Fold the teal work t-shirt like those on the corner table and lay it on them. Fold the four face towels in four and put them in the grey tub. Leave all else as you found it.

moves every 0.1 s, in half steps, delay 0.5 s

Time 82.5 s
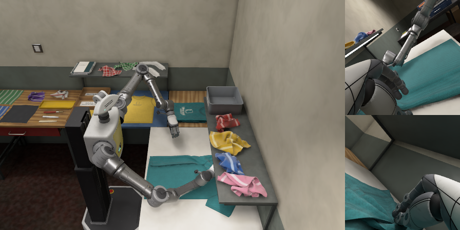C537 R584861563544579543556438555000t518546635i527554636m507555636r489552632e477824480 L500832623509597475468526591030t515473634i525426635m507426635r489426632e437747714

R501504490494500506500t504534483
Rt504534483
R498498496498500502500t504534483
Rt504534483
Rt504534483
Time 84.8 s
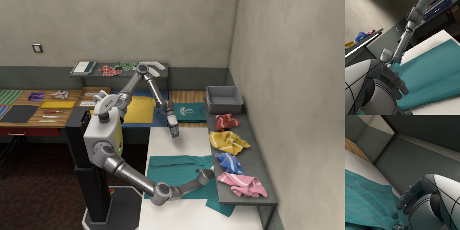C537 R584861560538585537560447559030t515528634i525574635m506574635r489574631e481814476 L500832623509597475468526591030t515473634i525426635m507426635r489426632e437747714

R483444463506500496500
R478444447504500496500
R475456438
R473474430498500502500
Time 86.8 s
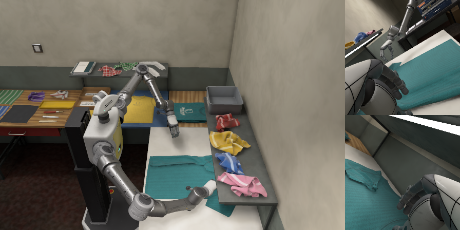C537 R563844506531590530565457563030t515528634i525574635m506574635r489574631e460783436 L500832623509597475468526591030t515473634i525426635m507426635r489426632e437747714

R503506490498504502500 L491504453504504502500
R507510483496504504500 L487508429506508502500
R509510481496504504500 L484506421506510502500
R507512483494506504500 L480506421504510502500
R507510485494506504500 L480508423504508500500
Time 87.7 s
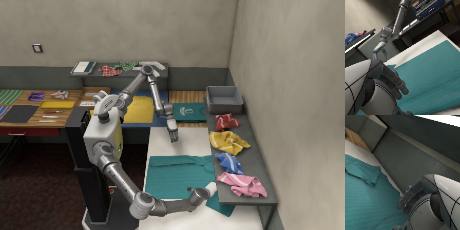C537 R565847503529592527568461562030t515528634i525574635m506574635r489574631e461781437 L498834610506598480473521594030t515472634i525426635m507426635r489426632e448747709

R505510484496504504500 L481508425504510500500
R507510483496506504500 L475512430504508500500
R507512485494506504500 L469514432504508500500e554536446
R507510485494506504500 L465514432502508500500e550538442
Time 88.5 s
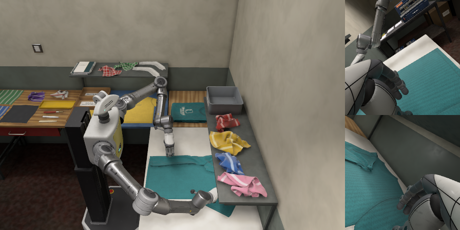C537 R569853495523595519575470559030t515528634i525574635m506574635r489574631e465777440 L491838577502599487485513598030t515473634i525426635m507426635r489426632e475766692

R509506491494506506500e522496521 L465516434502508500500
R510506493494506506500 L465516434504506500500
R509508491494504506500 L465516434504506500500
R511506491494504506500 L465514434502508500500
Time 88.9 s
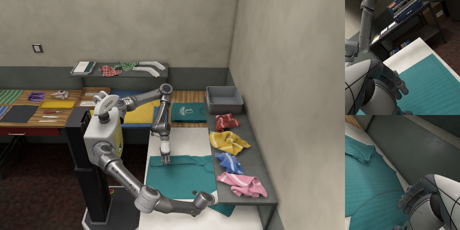C537 R571855492520597515579475556030t515528634i525574635m506574635r489574631e468775442 L483842563501600491490510599030t515473634i525426635m507426635r489426632e485773678

R509506491493504509500 L463516434502508500500
R510506493493504509500 L465518436502506500500
R510506493494504506500 L467522436502504500500
R509506491494506506500 L467526436502502498500
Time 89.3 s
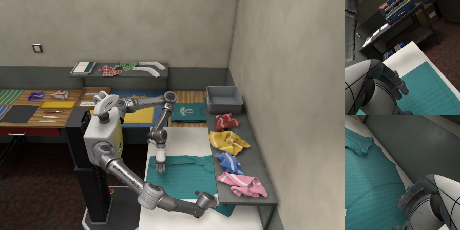C537 R573858489516598511582481554030t515528634i525574635m506574635r489574631e471774446 L476846548500600494495506600030t515473634i525426635m507426635r489426632e493780661

R511506491495504508500 L467528438502500498500
R512506493495504508500 L470530440502500500500
R512506495494504506500 L472536444502500500500e493528430
R514506497492502507500 L472542452e488536441
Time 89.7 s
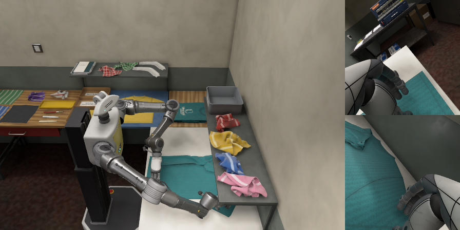C537 R575860487510599507584488553030t515528634i525574635m506574635r489574631e476771451 L468850534500600497501503600030t515473634i525426635m507426635r489426632e497785643

R510504497494502506500 L478534468
L489516487
L496502500500500500500
hold
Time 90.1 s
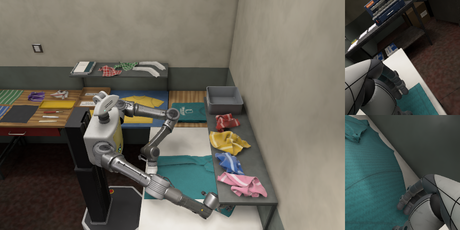C537 R578863484504600503586495550030t515528634i525574635m506574635r489574631e480770457 L462856520500600499502501600030t515473634i525426635m507426635r489426632e497793626

L498498502
hold
hold
R496496504 L500500506
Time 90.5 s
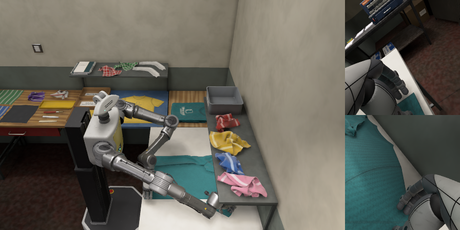C537 R580864483500600500587500549030t515528634i525574635m506574635r489574631e483771462 L458863512500600500502500600030t515473634i525426635m507426635r489426632e495799617

hold
R498496504
hold
hold
R496502502 L498502502
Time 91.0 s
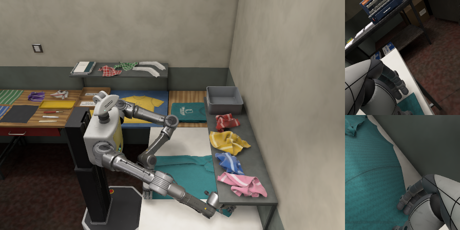C537 R580864483500600500587500549030t515528634i525574635m506574635r489574631e483771462 L458863512500600500502500600030t515473634i525426635m507426635r489426632e495799617

R496506504 L498506504
R498506504 L498510504
R498506504 L498510504
R498506504 L498508504
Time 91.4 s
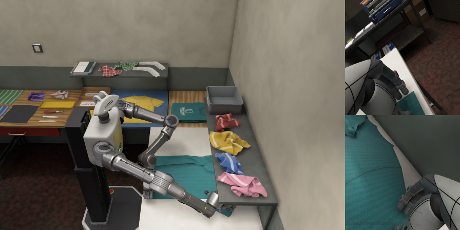C537 R580864484500600500587500549030t515528634i525574635m506574635r489574631e483770462 L458863513500600500502500600030t515473634i525426635m507426635r489426632e495799618

R498506504 L498508504
hold
hold
Rt500503500i500498500m500497500r500497500 L498504504t500498500i500503500m500503500r500504500
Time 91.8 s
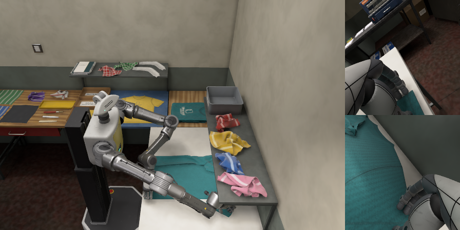C537 R580865484500600500587500549030t515528634i525574635m506574635r489574631e484771462 L458865513500600500502500600030t515473634i525426635m507426635r489426632e495800618

R498502504t501504500i500497500m500496500r500495500 L498504506t501496500i500504500m500504500r500506500
R500502504t501504500m500496500 L499504508i500504500m500504500r500506500
R500502504t501504500i500497500m500496500r500495500 Li500504500m500504500r500506500
Ri500497500m500496500r500495500 L498504506t500497500i500504500m500504500r500506500
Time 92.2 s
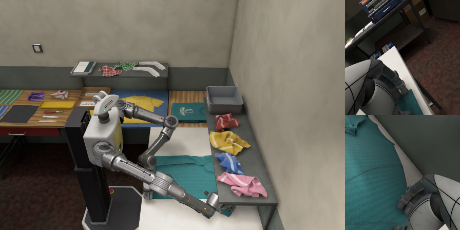C537 R580866484500600500587500549029t515528634i525573635m506573635r489574631e484773462 L458866514500600500502500600030t515472634i525426635m507426635r489426632e495801618

R498502504t500503501i500497501m500496501r500495500 L498504506i500504500m500504500r500506500
Rt501503501i500497501m500496501r500495500 L496504506i500504500m500504500r500506500
R498502504t501505500i500496500m500496500r500495500 L497504508t500497500i500504500m500504500r500506500
Rt501506500i500495500m500495500r500495500 L499504508i500504500m500504500r500506499
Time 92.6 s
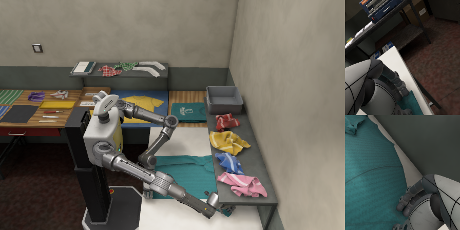C537 R581866485500600500587500549022t515532634i525570635m506569635r489570631e484773463 L458866514500600500502500600022t515469634i525430635m507431635r489432632e495801619

R500504502t501506500i500495500m500495500r500495500 L498504506t500498500i500504500m500504500r500506499
R500502502t501505500i500496500m500495500r500495500 L498504506t500498500i500504500m500504500r500506500
R498504502t501506500i500495500m500495500r500495500 L499504508t500498501i500504501m500504501
R498504504t501506500i500495500m500495500r500495500 L499504508t500498501i500504500m500504500
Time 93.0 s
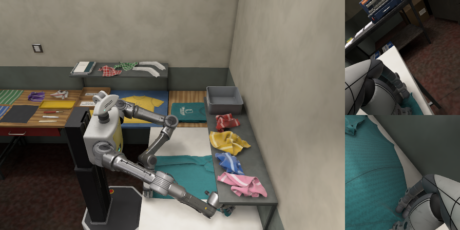C537 R581866485500600500587500549013t516535635i524566636m506564636r489563631e484773463 L458866515500600500502500600015t516466634i525435635m507436635r489440632e495801620

Rt501507500i500494500m500495500r500495500 Lt500497501i500505500m500505500
R498504502t501503499i500493499m500494499r500497500 Lt501495500i500506499m500505500
Rt501508498i500496499m500498499 L498506504t501495500i500506499m500505500
Rt503521493i498490496m500494497 Lt500497499i499503499m500502499
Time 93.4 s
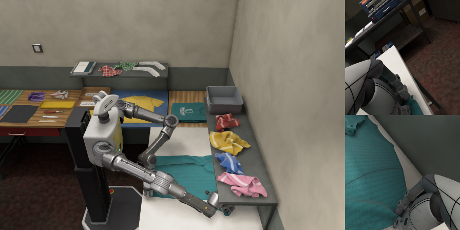C537 R582866485500600500587500549002t517541635i525560635m506558635r489557631e485773464 L458866516500600500502500600006t516463634i525440635m507441635r489447632e495801621

Rt504533487i496485493m499491495 Lt502484495i497510496m499505497
Rt505541481i495481491m499488494 Lt503472489i496516494m499509496
Rt505541481 L500506504t505463483i495519491m499512494
R494502502502498498500t505540482 L500502504t505463483
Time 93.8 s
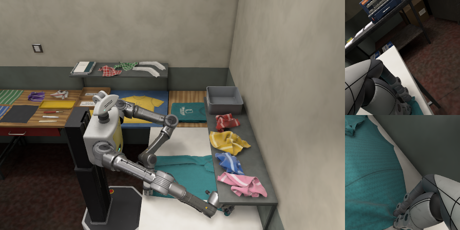C537 R582866485500600500587500549000t517541636i526556636m506554637r489551632e485773464 L458866517500600500502500600001t517461635i526444636m507445636r489449632e495801621

R492494507505496490500t505539481 L500494506496500500500t505464484
R489486509509496483500t505539482 L499484508492500501500t505464484
R487478511513496481500t505539482 L497478510492500499500t504465484
R487472513513494479500t505539482 L497476510494500498500t504465484
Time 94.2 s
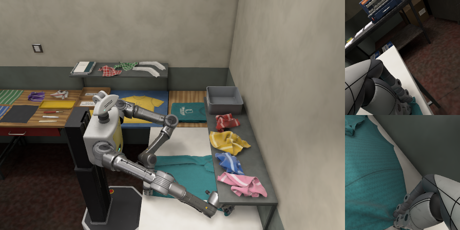C537 R582866485500600500587500549000t517543636i525556636m506553636r489551632e485774464 L458866517500600500502500600000t517461635i527447635m507445636r489449632e495801621

R489470519513494479500t505539482 L497478512492500501500t504465484
R490470523513494481500t505539482 L497480514492500501500t504465484
R492470527513494481500t505539482 L499480516492498501500t504465484
R492468531515494481500t505539482 L499480514492500501500t504465483
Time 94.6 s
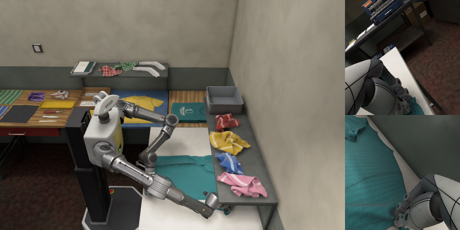C537 R581864487508600505586490550000t517543636i525556636m507554636r489551632e482774459 L458864518500600497502503600000t517459635i526445636m507445636r489449632e495802624

R492468533515494481500t505539482 L499482516492500499500t504465483
R491468537515494481500t505539481 L497484516492500499500t504465483
R493468541515494481500t505539481i495479490 L497488516492500501500t504465483
R493468545515494481500t505539481 L497488516492500501500t504465483
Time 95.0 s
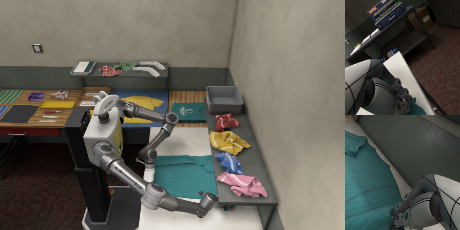C537 R580858491522596514581474552000t517544636i525556636m507554636r489551632e474779449 L458859520500600491502509600000t517459635i526445636m507445636r489449632e495802629

R493470547515494481500t505538482 L497488518490500501500t504465483
R495474540513496483500t505538482 L499488516492500501500t504465483
R496484522t505538482 Lt504465483
R497494508t505538482 Lt504465483
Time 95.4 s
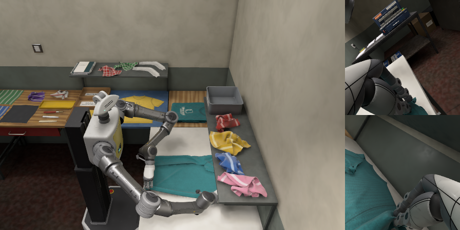C537 R579851499535591524574458552000t517544636i525557636m507554636r489551632e467788443 L458856523500599485501515599000t517459635i526445636m507445636r489449632e494804635

Rt505538482 Lt504465483
Rt505538482 Lt504465483
Rt505538482 Lt504465483
Rt505538482 Lt504465483
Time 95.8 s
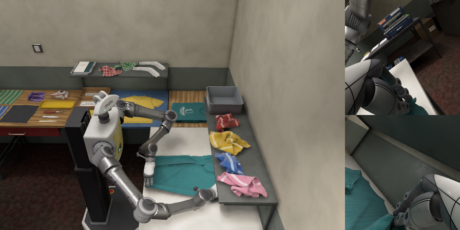C537 R579845507544583533566445550000t517544636i526557636m507554636r489551632e463800442 L458853526500598479501521598000t517459635i526445636m507445636r489449632e493806642

R498498504t505538482 Lt504465483
R498498504t505538482 Lt504465483
Rt505538482 Lt504465483
Rt505538482 Lt504465483
Rt505538482 Lt504465483
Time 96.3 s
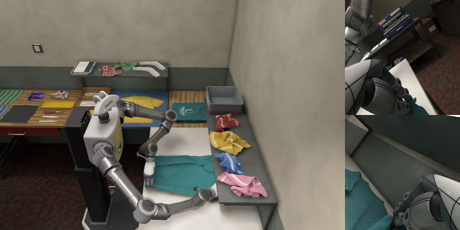C537 R579845507544583534566444550000t517544636i526557636m507554636r489551632e463801442 L458853525499598480501520598000t517459635i526445636m507445636r489449632e493806642

R498496504t505538482 Lt504465483
R497492518502498496500t505538482 L498498506496500498500t504465483
R495486538505496492500t505538482 L497498512494500498500t504465483
R495484548507496491500t505538482 L497498516492500501500t504465483
R496482550507496491500t505538482 L497498516492500501500t504465483
R496482550507494489500t505538482 L497500518492500501500t504465483
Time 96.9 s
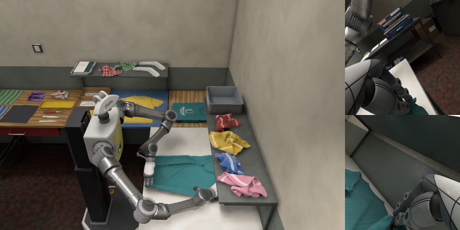C537 R579845508544583534566444550000t517544636i526557636m507554636r489551632e463801443 L458853525500598480501520598000t517459635i526445636m507445636r489449632e493806642

R496484550507494489500t505538482 L497498516492500501500t504465483
R496484550507496491500t505538482 L499500516492500501500t504465483
R496486550507496491500t505538482 L499500516492500499500t504465483
R496492550506496494500t505538482 L497500516492500499500t504465483
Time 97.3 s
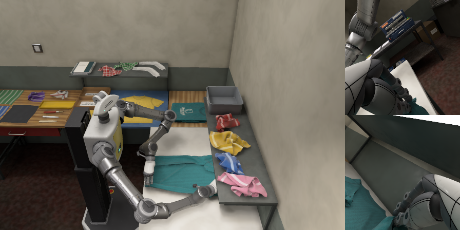C537 R579842516547579538562439549000t517545636i526557636m507554636r489551632e463805445 L458853527500597475501525597000t517459635i526445636m507445636r489449632e491809646

R498502552504496496500t505537482 L497500516492500501500t504465483
R498508554504496498500t505537482 L497502514492500501500t504465483
R498510552502496498500t505537482 L499504516492500501500t504465483
R498508552502498498500t505537482 L497504516492500501500t504466483
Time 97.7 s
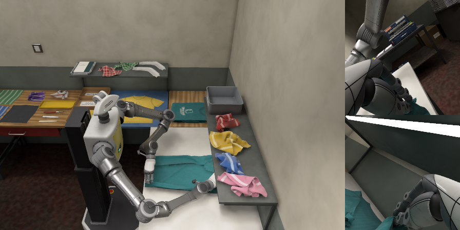C537 R579839526551574544556432548000t517545636i526557636m507554636r489551632e464812449 L458853530499595469501531595000t517459635i526445636m507445636r489449632e488813652

R498508552502498498500t505537482 L497504514492500499500t504466483
R498508552502496498500t505537482 L497504514492500499500t504466483
R498510552t505537482 L499506514492500501500t504466484
R497518548498498500500t505537482 L499506516492500501500t504466484
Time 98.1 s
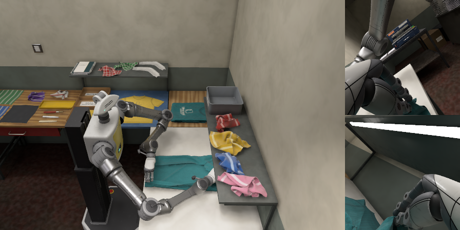C537 R579840538552571548552430548000t517545636i526557636m507554636r489551632e466818456 L458853533500593464501536593000t517459635i526445636m507445636r489449632e484817658

R499526544496500502500t505537482 L499506516492500501500t504466484
R499528542496500504500t505537482 L497508514492500501500t504466484
R499530542494500504500t505537482 L499512514492500501500t504466484
R499530540494500504500t505537482 L497516516492500499500t504466484
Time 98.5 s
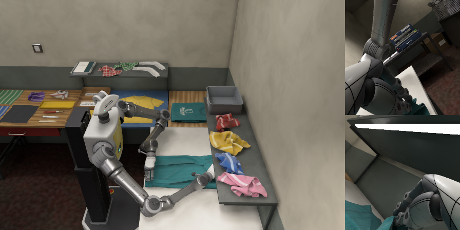C537 R579842549551570550550428548000t517545636i526557636m507554636r489551632e468823463 L458854536500591458501542591000t517459635i526445636m507445636r489449632e479821664

R499530542496500504500t505537482 L497516516492500499500t504466484
R499530540494500504500t505537482 L499514516492500501500t504466483
R499530540494500504500t505537482 L499514514494500500500t504466483
R498518526t505537482 L499510510496500500500t504466484
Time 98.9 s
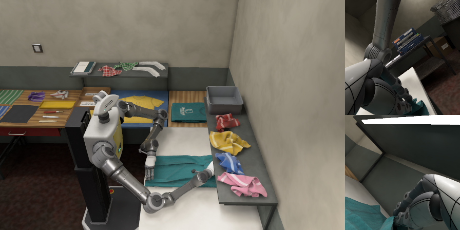C537 R579848558549572549552431550000t517545636i526557636m507554636r489551632e471826470 L458856539499588453501547588000t517459635i526445636m507445636r489449632e474824670

R497506510t505537482 Lt504466484
R498498500t505537482 Lt504466484
Rt505537482 Lt504466484
Rt505537482 Lt504466484
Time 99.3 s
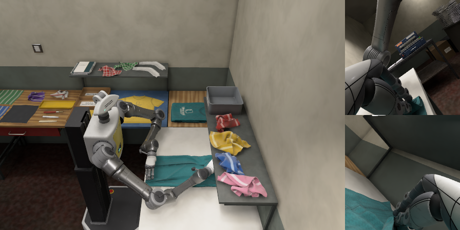C537 R580855567547576546554435553000t517545636i526557636m507554636r489551632e474827477 L458859542499586448501552586000t517459635i526445636m507444636r489449632e467828676

Rt505537482 Lt504466484
R498498498t505537482 Lt504466484
R498498496t505537482 L496498498t504466483
Rt505537482 Lt504466483
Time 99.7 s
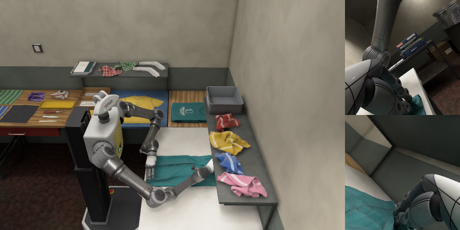C537 R580857570546576545555435553000t517545636i526557636m507554636r489551632e474828481 L458860543499585447501553585000t517459635i526444636m507444636r489449632e465829678

Rt505537482 Lt504466484
Rt505537482 Lt504466484
Rt505537482 Lt504466484
Rt505537482 Lt504466484
Rt505537482 Lt504466484
R500500502498500502500t505537482 L498500504498500498500t504466483
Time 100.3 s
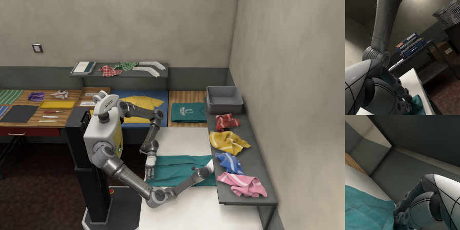C537 R580857569546576545555435553000t517545636i526557636m507554636r489551632e474828480 L458860543499585447501553585000t517459635i526444636m507444636r489449632e465829677

R500504506496500502500t505537482 L499502510494500498500t504466483
R501508510496500504500t505537482 L497504516492500501500t504466484
R499510512496500504500t505537482 L497506518490500501500t504466484
R499508512496500504500t505537482 L497506518490500499500t504466484m498513493
R499508512494500504500t505537482 L497504516490500499500t504466484
R501506508t505537482 L497502512t504466484
R500502502t505537482 L498502506498500500500t504466484
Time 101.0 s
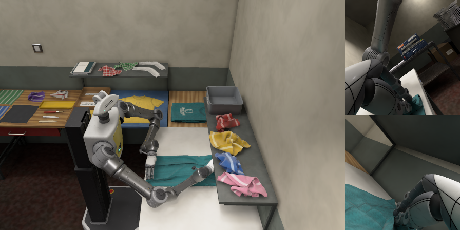C537 R580858570545578544555437554000t517545636i526557636m507554636r489551632e475827481 L458861544499583445501555583000t517459635i526444636m507444636r489449632e463830679

Rt505537482 Lt504466484
Rt505537482 L498500498t504466484
Rt505537482 Lt504466484
Rt505537482 Lt504466484
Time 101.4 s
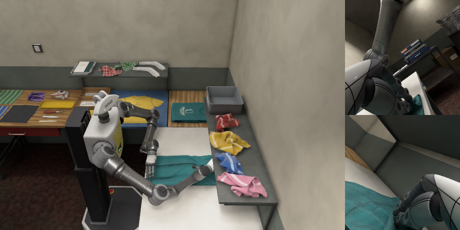C537 R580861573543581541557441556000t517545636i526557636m507554636r489551632e478824483 L458862548499579439501561579000t517458635i526444636m506446636r489449632e456833684

Rt505537482 Lt504466484
Rt505537483i494479491 Lt504467484m500511494
R498496502500500502500t503525489i496487494m499497496r500506500 L498498500t502477490i496513495m500504497r500494500
R498494504t499501497i498504499m500510499r500513501 L498496502t499498497i499496499m500490499r500487500
R498492504498500500500t497485499i499509499m500518500r500517500 L498494502502500500500t498513500i499489499m500483500r500484500
R496494502498500500500t497480499i499516500m500516500r500518500 L498494502t497516500i499482499m500486499r500483500
R496494502498500502500t497481500i499514499m500511500r500511499 L498494502502500500500t497515501i499484500m500489500r500491500
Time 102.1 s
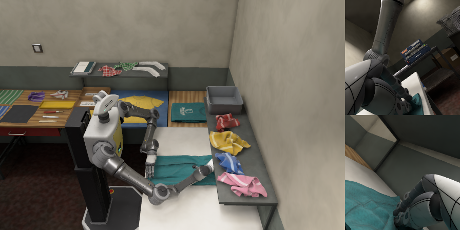C537 R580861573542581541558441557000t517545636i526557636m507554636r489551632e478824483 L458862548499579439501561579000t517458635i526444636m506446636r489449632e455833685

R498494502t499492500i499507500m500504500 L498494502502500500500t499506500i500492500m500495500r500494500
R500492502t500499500r500501500 L498496502502500500500t500501500i500499500r500498500
R498492502498500500500 L498496502502500500500t500499500
R498492502498500502500 L498494502502500500500
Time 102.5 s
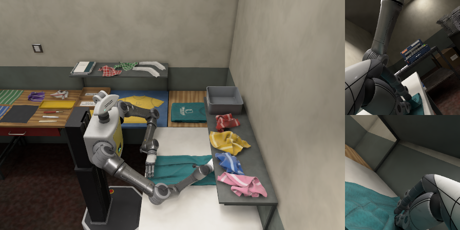C537 R581861573542581541558442557003t517543634i525561636m507563635r489564632e479823483 L458861549499579439501561579005t517460633i525440635m506436635r489437631e456832685

R498494502 L498494502502500500500
hold
hold
hold
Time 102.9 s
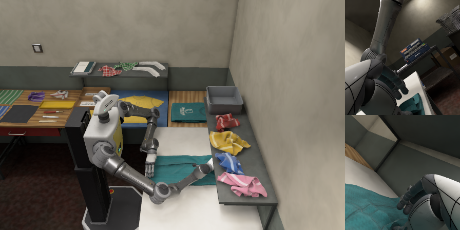C537 R581860574541582540559443557031t515527634i524574636m506574635r489574631e480821483 L458861549499580440501560580032t515473634i525425635m506426635r489426631e457831686

hold
R489462493504500496500 L498494500504500500500
R479432483507500491500 L500488502506500500500
R467440462504502496500 L498484502508500499500
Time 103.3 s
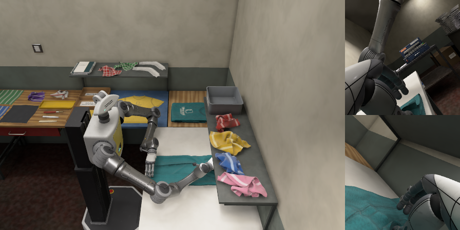C537 R581859574540583539559444558030t515528634i524574636m506574635r489575631e481819483 L458860550499581441501559581030t515472634i525426635m506426635r489426631e458830686

R460464443498502504500e489458429 L498484502508500499500
R457478433495502508500e490440422 L500484502508500499500
R457482429491504511500e489432425 L500486502508500499500
R455484429491504511500e485430429 L500486502508500501500e530468494
R453484427491502511500e481426433 L498484502506500500500e530466494
